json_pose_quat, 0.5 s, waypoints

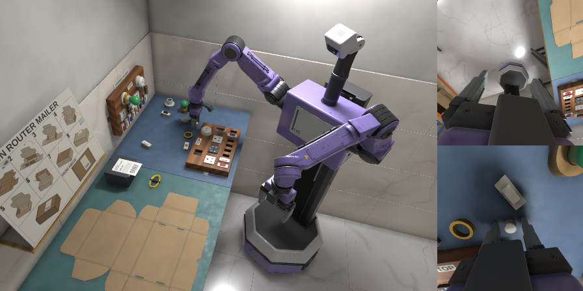R 260 -603 17, 0 0 -100, -84 -54 0, 48. L 554 141 273, 0 0 -100, 0 -100 0, 94. Base. Camera 1171 415 1162, -54 -48 -69, -72 69 7
{"right": {"position": [0.260, -0.603, 0.017], "rotation": [0.001, -0.876, 0.482, -0.001], "gripper": 0.048}, "left": {"position": [0.554, 0.141, 0.273], "rotation": [0.000, -1.000, 0.000, 0.000], "gripper": 0.094}, "base": [0.000, 0.000, 0.000]}

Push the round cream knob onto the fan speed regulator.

{"right": {"position": [0.260, -0.602, 0.024], "gripper": 0.000}}
